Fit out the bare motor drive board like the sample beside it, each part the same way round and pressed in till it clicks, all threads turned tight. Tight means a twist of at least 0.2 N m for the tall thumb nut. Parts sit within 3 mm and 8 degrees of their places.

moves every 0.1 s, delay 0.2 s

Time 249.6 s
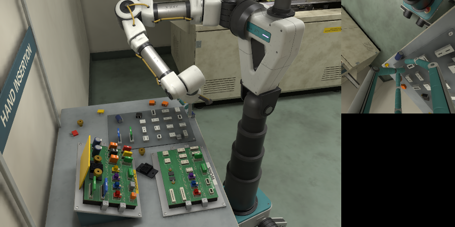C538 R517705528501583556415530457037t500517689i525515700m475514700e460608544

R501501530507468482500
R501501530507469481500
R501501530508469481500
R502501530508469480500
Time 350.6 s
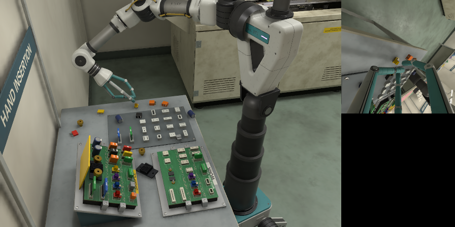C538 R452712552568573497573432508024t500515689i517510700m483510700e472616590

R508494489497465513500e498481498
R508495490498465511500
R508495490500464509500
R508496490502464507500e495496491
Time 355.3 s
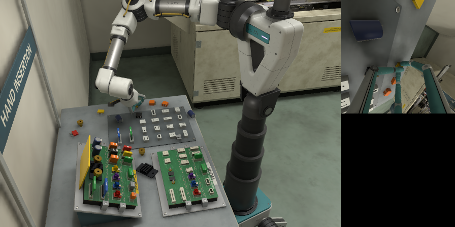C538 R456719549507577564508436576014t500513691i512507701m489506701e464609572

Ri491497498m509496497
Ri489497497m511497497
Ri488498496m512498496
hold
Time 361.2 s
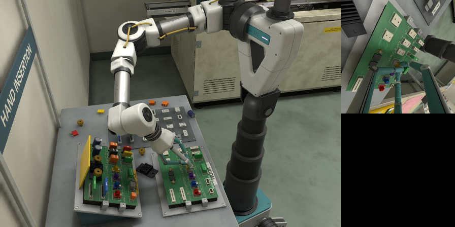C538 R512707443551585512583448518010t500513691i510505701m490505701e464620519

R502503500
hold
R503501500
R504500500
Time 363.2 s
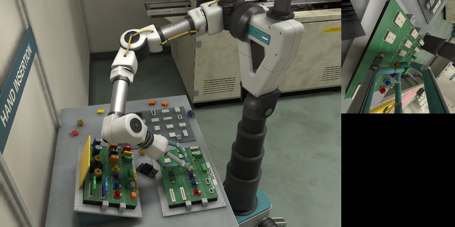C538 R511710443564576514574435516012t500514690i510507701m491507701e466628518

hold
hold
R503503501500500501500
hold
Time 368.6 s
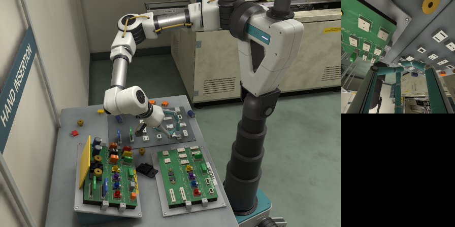C538 R501706487549580535467480592019t500513691i515509699m485509700e461623547

R496501534488467488500
R496501534488467487500
R496501534488467487500
R496501534489467486500
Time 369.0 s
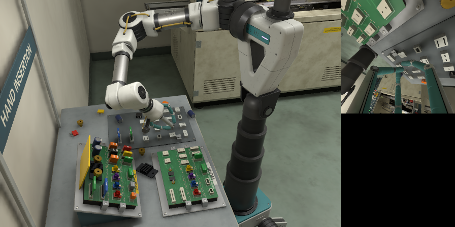C538 R499707498545579540435499576019t500513691i515509699m485509700e462623554

R496500534489467486500e503495521
R496500534490468485500
R496500534490468484500
R496501534490468484500
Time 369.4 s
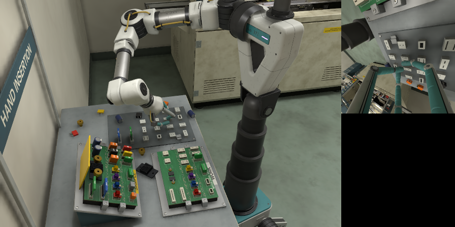C538 R497707510542578546413519546019t500513691i515509699m485509700e463623561

R496501535490468483500
R496501535490468483500
R496501535491468482500
R496501534491469482500
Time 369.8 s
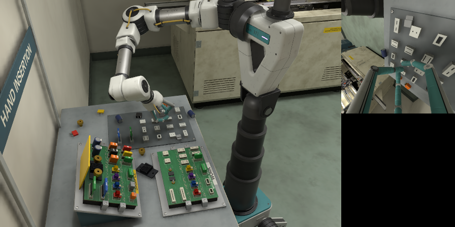C538 R495707520539577551408536516019t500513691i515509699m485509700e464622568

R496501534492469481500e506494520
R496501534492469481500e504486517
R496500534493469481500e504486516
R496500533493470481500e505489516
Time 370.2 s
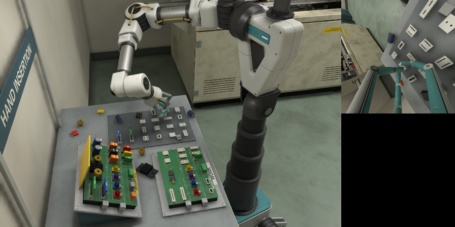C538 R493708533535575556420555476019t500513691i515509699m485509700e466622575

R496500532494472481500e506492518
R497501529494475482500
R498502526495478484500
R499506521496483488500
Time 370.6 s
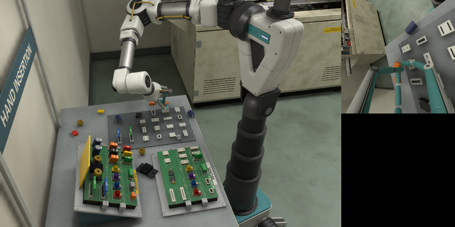C538 R491708543531573561442565451019t500513691i515509699m485509700e467618580

R501511516498488492500
R502510510
R502506505500497498500
hold
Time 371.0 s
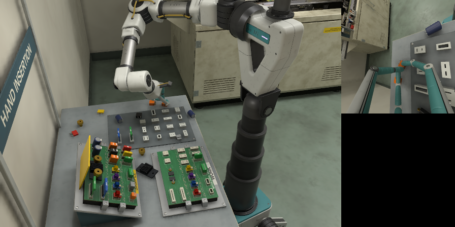C538 R490710552529571564469570436019t500513691i515509699m485509700e469617584

hold
hold
Rt500506496i508504500m492504500
hold
Rt500505497
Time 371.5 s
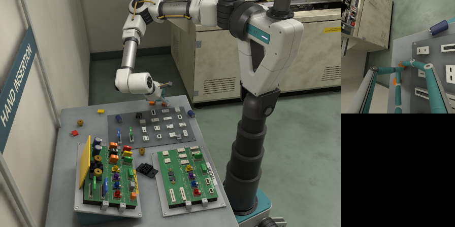C538 R490712553528571565472571435019t500513691i515509699m485509700e469618584

hold
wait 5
R502504501
R503509503
R503513505
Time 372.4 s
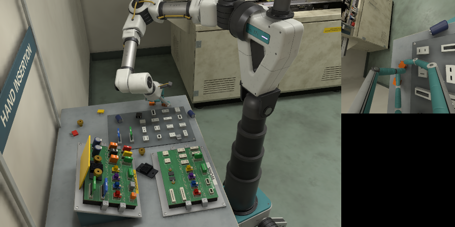C538 R490712553528571565472571435035t500519687i523513699m477513700e469618584

R503514505500499500500
R503511504
R503509503
hold
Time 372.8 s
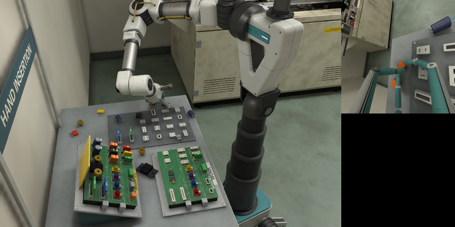C538 R490716555528571565472571435035t500519687i523513699m477513700e470620584

hold
hold
hold
Ri494497500m506497500
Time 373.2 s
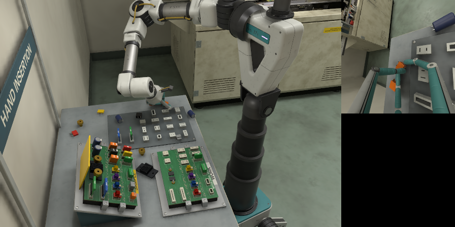C538 R491718556528570565473571435035t500519687i523513699m477513700e470621584

hold
Ri494497500m506497500
Ri496498500m504498500
Ri494496500m507496499
Ri493496499m508496499
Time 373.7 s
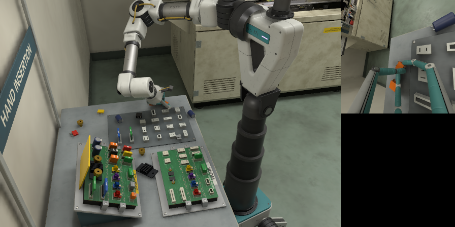C538 R491718556528571565472571435028t500519687i518511700m482511700e470621584

Ri492497499m509496498
Ri490498497m510498497
Ri488500497m510500497
Ri488502497m511502497
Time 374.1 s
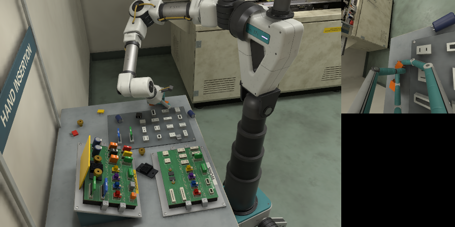C538 R491718556528571565472571435026t500519687i518508701m483508700e470621584

hold
hold
R502495500
R502491500
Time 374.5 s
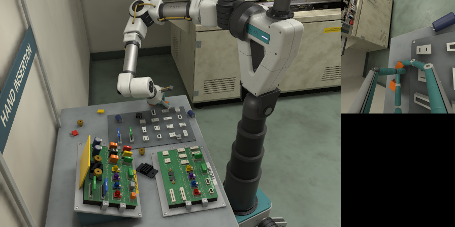C538 R491718556528571565472571435027t500519687i517510701m483510700e470621584

R502488499
R501487499
hold
R501494500
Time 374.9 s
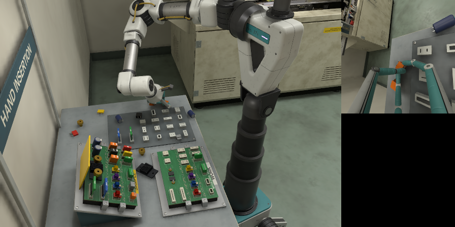C538 R491716556528571565472571435027t500519687i517511701m483510700e470620585

hold
hold
hold
hold
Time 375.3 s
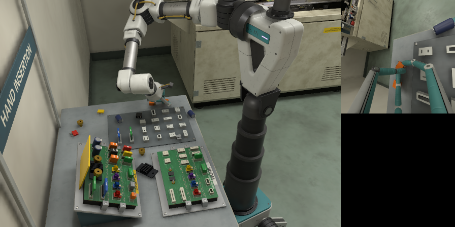C538 R491714556528571565472571435027t500519687i517511701m483510700e470619585

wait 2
R501486498500502502500
R502474496500505505500
R503473491500512511500
R504481488501519517500
R504490485501525520500
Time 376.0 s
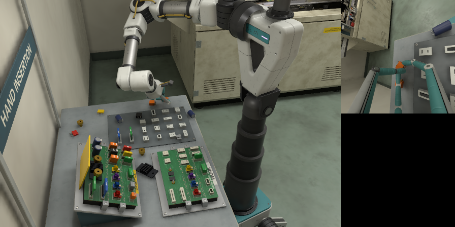C538 R491710555528572564468570436027t500519687i517511701m483510700e470618587

R504494483501528522500e503493506
R505495483501530522500e504495507
R505495483501530521500e504495507
R505495483501531520500
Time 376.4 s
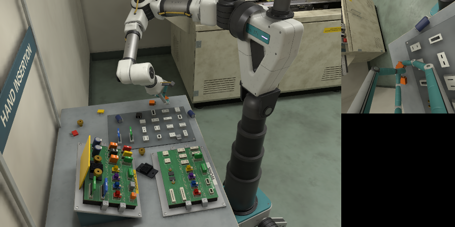C538 R492707550527577557439560449027t500519687i517511701m483510700e471615589

R505496482501531520500
R505496482501532519500
R505496482501532519500
R505496483501533518500
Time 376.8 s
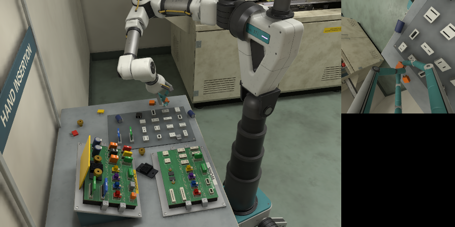C538 R493706544527583549414543475027t500519687i517511701m483510700e472614591

R505496483501533517500
R505496483501534516500
R505496483500534515500e505495508
R505496483500535514500e506497509
